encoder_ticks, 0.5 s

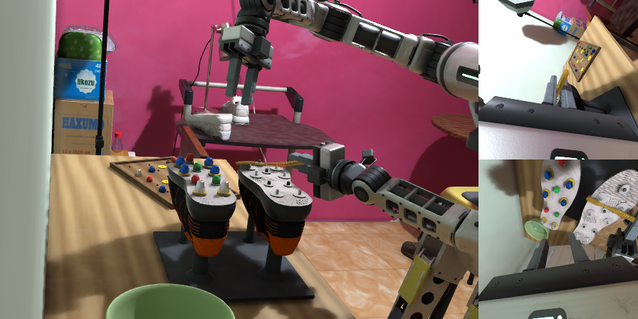R joints 104 16 -94 55 -66 72 -86, 606 -31 1134, 18 43 -88, -79 -47 -39, 40. L joints 34 30 -63 105 -111 9 -107, 447 -81 989, 41 -91 -7, -17 0 -98, 8. Torso joints 460. Base. Camera 920 1096 1350, -27 -92 -28, -96 24 12
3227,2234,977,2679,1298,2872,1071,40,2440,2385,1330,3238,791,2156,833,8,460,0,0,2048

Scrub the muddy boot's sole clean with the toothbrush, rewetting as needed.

3229,2237,977,2687,1297,2871,1075,40,2360,2374,1390,3287,703,2204,871,0,460,0,0,2048
